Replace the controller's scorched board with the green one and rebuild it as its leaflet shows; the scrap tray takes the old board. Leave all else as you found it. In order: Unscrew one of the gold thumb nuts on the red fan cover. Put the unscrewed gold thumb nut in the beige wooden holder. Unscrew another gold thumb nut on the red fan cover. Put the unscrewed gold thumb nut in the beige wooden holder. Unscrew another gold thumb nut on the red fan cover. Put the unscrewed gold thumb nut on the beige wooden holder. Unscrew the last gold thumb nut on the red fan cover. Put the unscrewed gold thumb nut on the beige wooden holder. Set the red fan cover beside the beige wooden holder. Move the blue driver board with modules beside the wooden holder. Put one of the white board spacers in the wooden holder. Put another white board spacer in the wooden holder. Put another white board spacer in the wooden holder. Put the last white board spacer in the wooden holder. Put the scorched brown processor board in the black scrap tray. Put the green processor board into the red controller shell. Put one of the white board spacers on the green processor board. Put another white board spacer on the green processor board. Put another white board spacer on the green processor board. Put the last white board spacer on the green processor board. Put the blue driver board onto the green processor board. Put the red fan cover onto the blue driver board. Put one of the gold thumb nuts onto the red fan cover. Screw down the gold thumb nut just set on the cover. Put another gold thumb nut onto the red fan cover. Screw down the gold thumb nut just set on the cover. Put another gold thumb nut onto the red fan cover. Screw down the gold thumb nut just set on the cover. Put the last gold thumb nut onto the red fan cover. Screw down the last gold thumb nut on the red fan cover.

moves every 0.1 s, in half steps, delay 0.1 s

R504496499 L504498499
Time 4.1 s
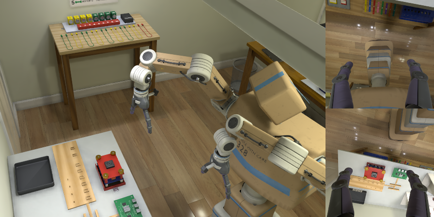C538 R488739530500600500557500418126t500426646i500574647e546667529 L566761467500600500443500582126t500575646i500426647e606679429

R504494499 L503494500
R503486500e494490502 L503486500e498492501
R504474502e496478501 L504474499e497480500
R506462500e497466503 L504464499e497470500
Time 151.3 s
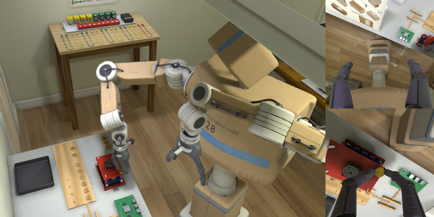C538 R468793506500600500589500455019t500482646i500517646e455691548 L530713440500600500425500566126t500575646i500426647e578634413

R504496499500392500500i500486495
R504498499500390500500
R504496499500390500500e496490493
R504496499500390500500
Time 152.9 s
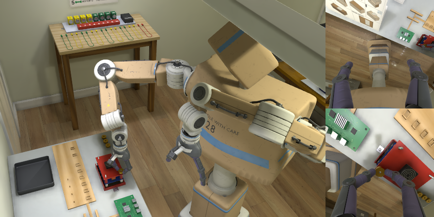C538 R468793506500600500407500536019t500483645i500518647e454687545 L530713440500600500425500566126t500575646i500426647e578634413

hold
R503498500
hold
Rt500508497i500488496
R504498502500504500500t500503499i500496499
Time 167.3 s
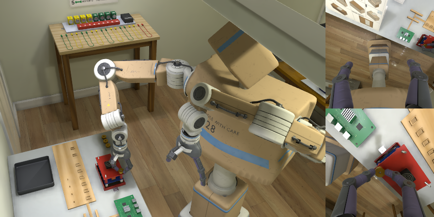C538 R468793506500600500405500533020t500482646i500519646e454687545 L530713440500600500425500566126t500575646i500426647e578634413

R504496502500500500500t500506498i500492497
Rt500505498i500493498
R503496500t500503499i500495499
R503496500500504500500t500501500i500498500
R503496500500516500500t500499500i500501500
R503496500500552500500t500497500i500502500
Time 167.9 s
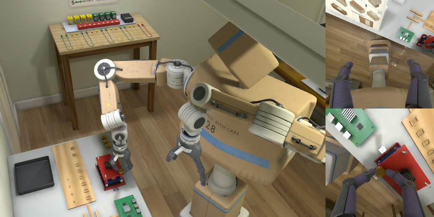C538 R468792506500600500406500535022t500481646i500520647e454687545 L530713440500600500425500566126t500575646i500426647e578634413

R503496500500588500500t500496500i500504500
R503496500500604500500
R503498500500608500500t500497500i500502500e500502500
R503498500500610500500
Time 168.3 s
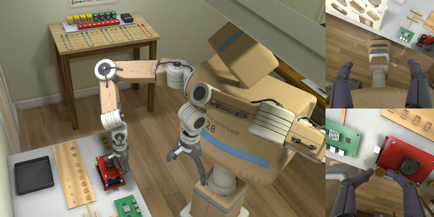C538 R468792506500600500447500585030t500477646i500524647e454688546 L530713440500600500425500566126t500575646i500426647e578634413

R503496500500608500500
R503496500501610502500
R503496500501610502500
R503498500500608500500
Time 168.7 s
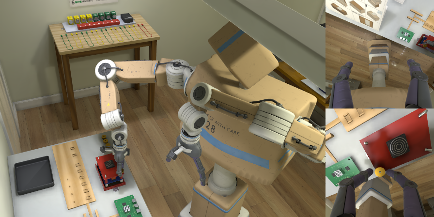C538 R468792506500600500527500596031t500476646i500524647e455689547 L530713440500600500425500566126t500575646i500426647e578634413

R503498500500606500500e500502500
R503496500500606500500
R504496499500608500500
R504496502500610500500
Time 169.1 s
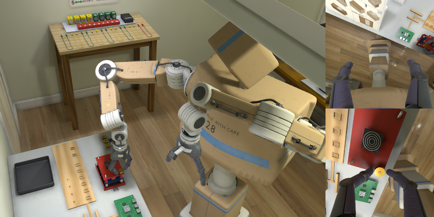C538 R468792506500600500588500547031t500476646i500524647e455690548 L530713440500600500425500566126t500575646i500426647e578634413

R504498502500608500500
R503498500500608500500e500502497
R502496499500608500500
R502496499500606500500
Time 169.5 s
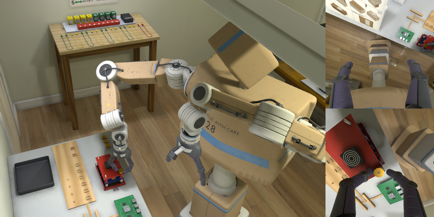C538 R468793506500600500595500468031t500476646i500524647e455691548 L530713440500600500425500566126t500575646i500426647e578634413

R504498502500610500500
R503496500500610500500
R503496500500610500500
R503496500500608500500e500500497
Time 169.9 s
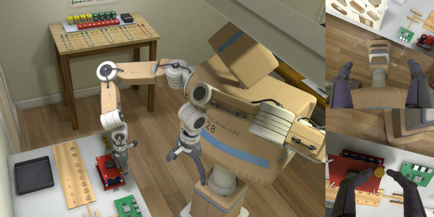C538 R468792506500600500540500408031t500476646i500524647e456693549 L530713440500600500425500566126t500575646i500426647e578634413

R503498500500606500500
R503496500500608500500
R504496502500606500500
R503496500500608500500
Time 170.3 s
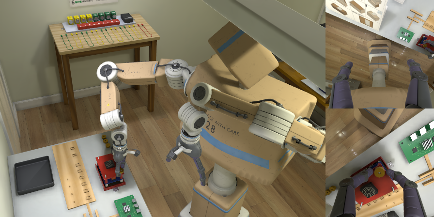C538 R468792506500600500460500408031t500476646i500524647e456693550 L530713440500600500425500566126t500575646i500426647e578634413

R503498500500602500500
R503498500500564500500
R503496500500522500500
R503496500
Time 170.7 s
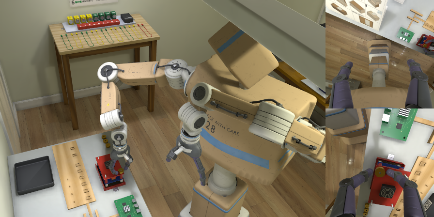C538 R468793506501600500416501445031t500476646i500524647e456694550 L530713440500600500425500566126t500575646i500426647e578634413

hold
Rt500505500i500494500
hold
Rt500505500i500494500
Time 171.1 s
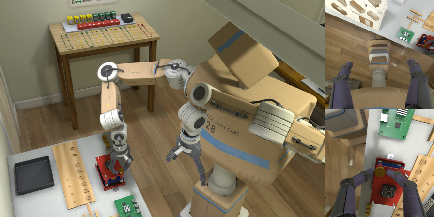C538 R468792506501600500416500446026t500478646i500522647e456694550 L530713440500600500425500566126t500575646i500426647e578634413

Rt500505500i500499499
Rt500503499i500494498
Rt500507497i500488495
Rt500510495i500481493
Rt500511496
R503496500501492502500
R503496500501454502500e496494493
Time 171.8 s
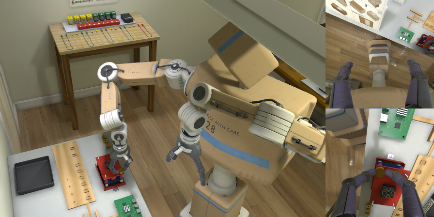C538 R468793506501600500416500445020t500482646i500519647e456694550 L530713440500600500425500566126t500575646i500426647e578634413

R503496500500414500500
R503496500500396500500
R503496500500390500500
R503496500500390500500e497494497
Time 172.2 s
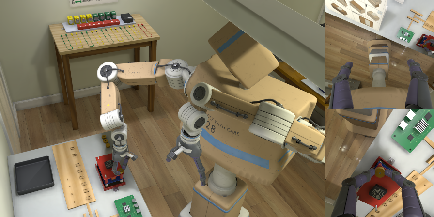C538 R468793506500600500466500406020t500482646i500518646e456693549 L530713440500600500425500566126t500575646i500426647e578634413

R503496500500390500500
R502496499500392500500
R502496499500392500500e498494494
R504496499500390500500
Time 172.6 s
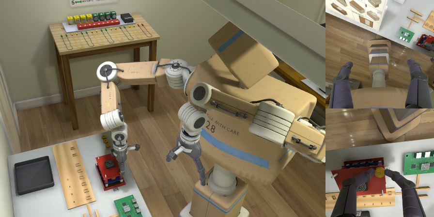C538 R468793506500600500546500411020t500481646i500518646e456692549 L530713440500600500425500566126t500575646i500426647e578634413

R503496497500392500500
R503496497500392500500
R504496499500390500500e498494494
R504496499500392500500
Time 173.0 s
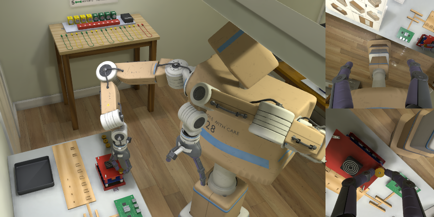C538 R468793506500600501597500474020t500481646i500518646e455691548 L530713440500600500425500566126t500575646i500426647e578634413

R504496499499390498500
R504496499499392498500
R506496498500392500500e496492493
R506496498500390500500
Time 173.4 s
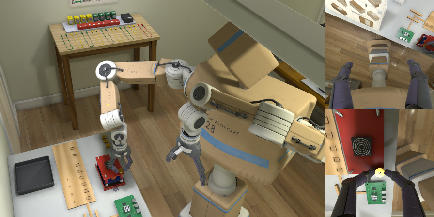C538 R467792506500600500585500553020t500481646i500518646e455690547 L530713440500600500425500566126t500575646i500426647e578634413

R504496499500392500500t500512495i500485494
R503496500500390500500
R504496502500392500500e499494496
R504496502500392500500
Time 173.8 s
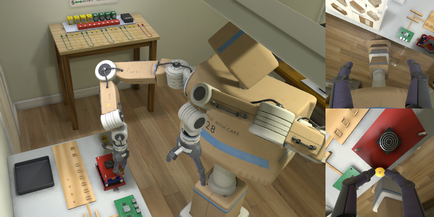C538 R468793506500600500518500598019t500482646i500518646e454689546 L530713440500600500425500566126t500575646i500426647e578634413

R503496500500390500500
R503496500500388500500e498492494
R503494500500388500500
R503494500500390500500
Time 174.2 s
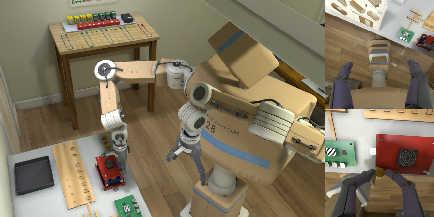C538 R468792506500600500440500580019t500482645i500518646e454687545 L530713440500600500425500566126t500575646i500426647e578634413

R503494500500398500500
R503494500500438500500
R503496500500478500500
Rt500508497i500486495
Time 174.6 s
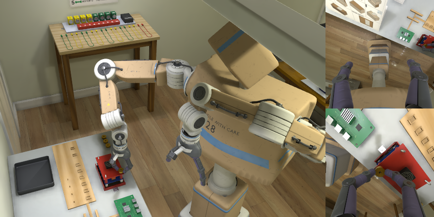C538 R468792506500600500406500533019t500482645i500518646e454687545 L530713440500600500425500566126t500575646i500426647e578634413

Rt500505498i500491497
R503494500t500504499i500493498
R503480500
R504466502500502500500
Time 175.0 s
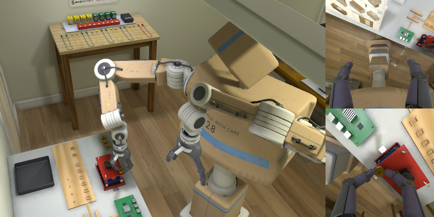C538 R468791506500600500405500533021t500481646i500519647e454686546 L530713440500600500425500566126t500575646i500426647e578634413

R501466510500510500500t500505498
R494472524501524502500
R483482544501548502500
R476494564500570500500
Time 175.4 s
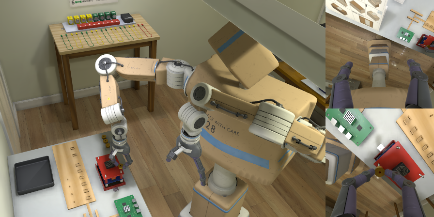C538 R466785510499600500411499545021t500481646i500519647e456683554 L530713440500600500425500566126t500575646i500426647e578634413

R472498578500580500500t500506498
R471496582500586500500t500507498i500491497
R469496583500588500500t500508497i500489496
R468498582501588502500t500509497i500487496
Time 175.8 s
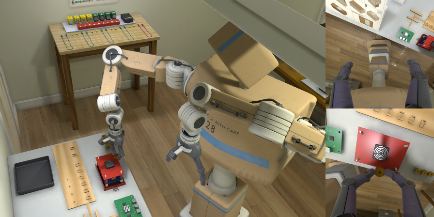C538 R459785527500600500454500589020t500482646i500519647e464682571 L530713440500600500425500566126t500575646i500426647e578634413

R471500579503588500500t500510496i500486495
R473506575501586502500t500511496i500484494
R477526565501586502500
R482546556500586500500t500510496
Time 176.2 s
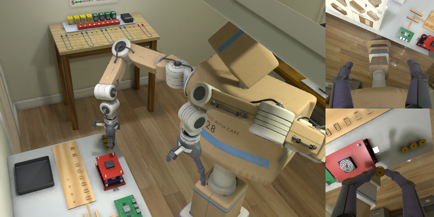C538 R452787544500600500519500598019t500482645i500518646e470681580 L530713440500600500425500566126t500575646i500426647e578634413

R483562547500588500500
R486568542501588502500
R489564533500580503500
R491556529500566503500
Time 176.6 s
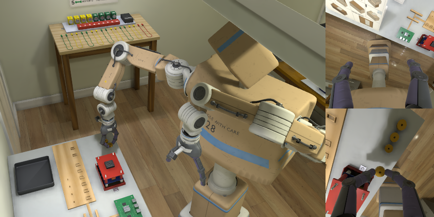C538 R448801554501600500575499566019t500482645i500518646e466684575 L530713440500600500425500566126t500575646i500426647e578634413

R496540520500544503500
R502524509500520503500
R503516503
R503514500500502500500t500507498i500489497e498520491
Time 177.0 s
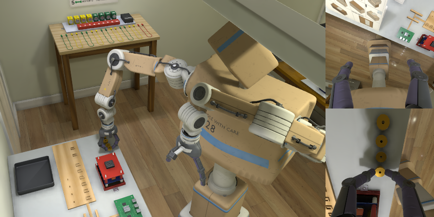C538 R447810557500600500591500542019t500482645i500518646e464688571 L530713440500600500425500566126t500575646i500426647e578634413

Rt500504499i500493498e499516496
hold
R503496500
hold
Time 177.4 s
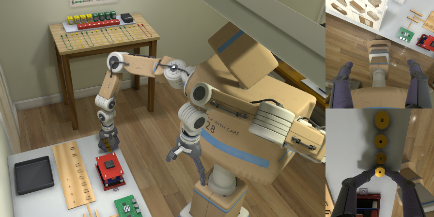C538 R447812557501600500591499541020t500482646i500519647e464690571 L530713440500600500425500566126t500575646i500426647e578634413

Rt500504499i500495499
Rt500501500i500498500
Rt500499500i500501500
Rt500497500i500503500
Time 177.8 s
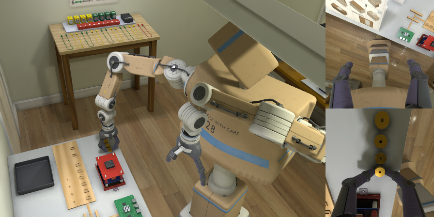C538 R447812557501600500591500541022t500481646i500520647e464690571 L530713440500600500425500566126t500575646i500426647e578634413

Rt500495500i500505500
Rt500487500i500513500
Rt500489500i500510500
Rt500493500
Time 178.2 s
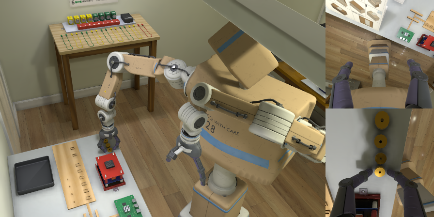C538 R447812557501600500591500541043t500470646i500529647e464690571 L530713440500600500425500566126t500575646i500426647e578634413

hold
hold
R503494500
R503476497
R503456495500506500500
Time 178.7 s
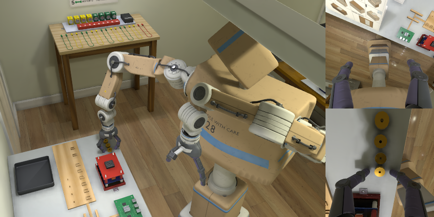C538 R447810557500600500591500541047t500468646i500532647e465689572 L530713440500600500425500566126t500575646i500426647e578634413

R505440482500530500500
R506428468500556500500
R508422458500572500500
R510416451500582500500
